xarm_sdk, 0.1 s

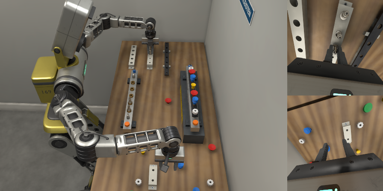R 469 -458 132, 0 0 -100, -99 11 0, 46. L 462 450 51, 0 0 -100, 99 -12 0, 14. Base. Camera 354 -1013 1113, 3 70 -71, 100 -5 -2
right.set_servo_cartesian([468.7, -458.0, 132.1, 179.9, 0.3, -96.6])
right.set_gripper_position(357)
left.set_servo_cartesian([462.4, 450.2, 50.6, -179.9, 0.0, 83.4])
left.set_gripper_position(111)
base.move(0.0, 0.0, 0.0)

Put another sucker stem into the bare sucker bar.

right.set_servo_cartesian([468.5, -457.9, 132.2, 179.9, 0.3, -96.6])
left.set_servo_cartesian([462.4, 450.1, 50.8, -179.9, 0.0, 83.4])
left.set_gripper_position(2)
base.move(0.1, 0.0, 0.0)
